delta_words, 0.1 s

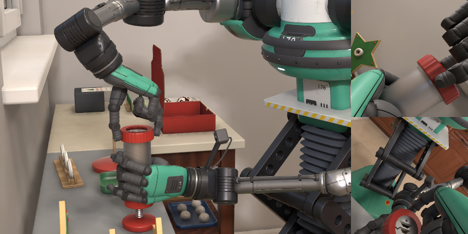R -73 262 969, 0 100 1, 93 -1 37, 42, tips 15 8 124, 16 84 126, 6 45 63, -10 43 56, -22 42 51. L -116 326 987, -90 -19 38, 37 10 92, 5, tips 22 -26 126, 25 -56 122, 6 -37 103, -10 -35 100, -28 -75 110. Camera 453, 0 24 97, 100 1 0

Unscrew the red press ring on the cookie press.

R away 1 cw 26 open 2t501498500i500503500m500500500r500500501l500500500 L left 1 up 1 tipaway 0 close 5t500484497i497509497m501506491r501506492l500500500
